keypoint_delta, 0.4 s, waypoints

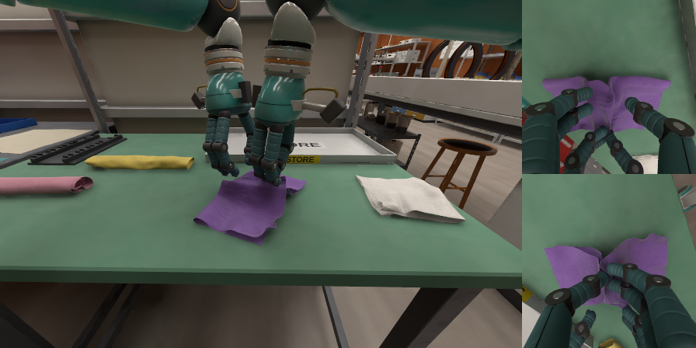R 20 150 274, -8 100 1, -54 -3 -84, 0, tips 0 -8 144, 12 6 145, -12 4 146. L -40 148 317, 11 98 -14, 54 6 84, 40, tips 0 29 145, 12 -28 147, -12 -28 146. Base. Head 0 29. Camera 206, 0 48 88, 100 0 0

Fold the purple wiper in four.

R503503498493499505494499505t500510495i500495498m500491496 L501517503515494486520495494t500500500i500500500m500500500 B500500500 E500499
